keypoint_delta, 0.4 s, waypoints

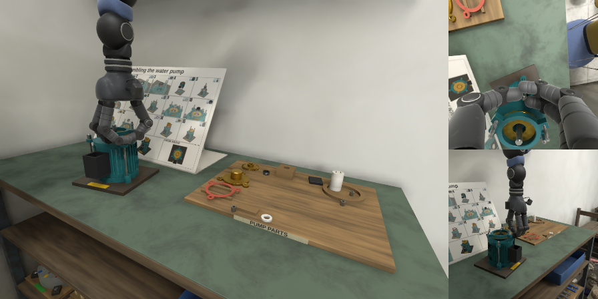R -252 175 566, 0 100 0, -68 0 -73, 0, tips 0 -12 158, 15 1 155, -15 14 161. Base. Camera 303, 1 30 95, 100 -4 0

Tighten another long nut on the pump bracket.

R500498499502501505498501495t500496500i500505500m500504500 B500500500
